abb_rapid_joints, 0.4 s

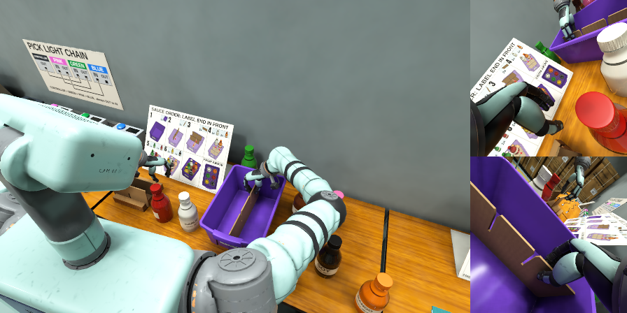R joints 65 41 -72 65 132 -65 -47, 533 -127 90, 0 0 -100, 8 100 0, 9, tips 13 28 105, 18 50 106, 4 50 106. L joints 51 70 -61 115 74 -54 43, 457 208 146, 1 -2 -100, -83 56 -2, 30, tips 13 -18 104, 18 -60 106, 3 -61 105. Torso joints 391. Base. Camera -141 -296 854, 72 25 -65, 30 -95 -3
T_ROB_R: MoveAbsJ [65.3,41.5,-71.9,65.0,131.5,-64.6,-46.7], vmax, fine, tool0;
T_ROB_R: g_MoveTo 9.5;
T_ROB_R: Set_thumb [12.9,28.4,104.7];
T_ROB_R: Set_index [17.7,50.5,105.5];
T_ROB_R: Set_middle [3.5,50.4,105.5];
T_ROB_L: MoveAbsJ [50.7,70.5,-61.0,115.1,74.3,-53.6,42.9], vmax, fine, tool0;
T_ROB_L: g_MoveTo 30.3;
T_ROB_L: Set_thumb [12.8,-17.8,104.5];
T_ROB_L: Set_index [17.9,-60.4,105.5];
T_ROB_L: Set_middle [3.0,-60.9,105.3];
Set_torso [390.6];
Set_base [0.0,0.0,0.0];

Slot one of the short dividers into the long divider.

T_ROB_R: MoveAbsJ [65.4,41.4,-71.9,65.0,131.5,-64.6,-46.7], vmax, fine, tool0;
T_ROB_R: g_MoveTo 8.7;
T_ROB_R: Set_thumb [13.0,28.6,104.6];
T_ROB_R: Set_index [17.7,50.2,105.7];
T_ROB_R: Set_middle [3.5,50.1,105.0];
T_ROB_L: MoveAbsJ [43.8,80.1,-58.2,114.3,68.8,-51.3,54.2], vmax, fine, tool0;
T_ROB_L: g_MoveTo 30.1;
T_ROB_L: Set_thumb [12.9,-17.8,104.5];
T_ROB_L: Set_middle [3.0,-61.0,105.3];
Set_base [0.0,0.1,0.0];
